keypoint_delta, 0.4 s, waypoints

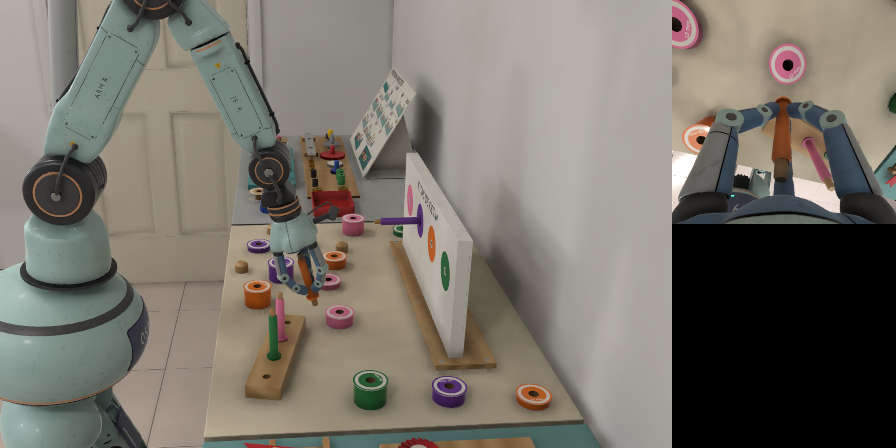R -46 638 1238, 27 96 3, -4 4 -100, 10, tips 0 -14 146, 10 6 146, -11 6 146. Base. Camera 729, 0 38 92, 100 -1 0

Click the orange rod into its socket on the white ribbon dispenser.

R518517520609433494612433513t500512494i483491490m517490490 B500500500
